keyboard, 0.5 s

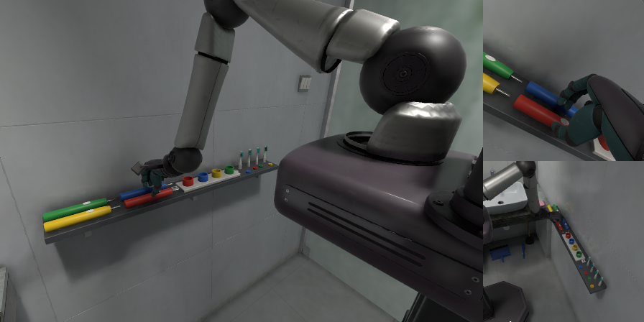R -265 361 641, -29 94 20, -61 -34 71, 29, tips 15 26 124, 24 70 125, 6 70 125, -10 40 66, -21 39 59. Base. Camera 415, 2 37 93, 100 -6 0

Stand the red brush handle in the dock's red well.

> a6 f26 w8 thumb 0 -7 2 index 0 1 2 middle 0 1 2 ring 0 0 2 little 0 0 1
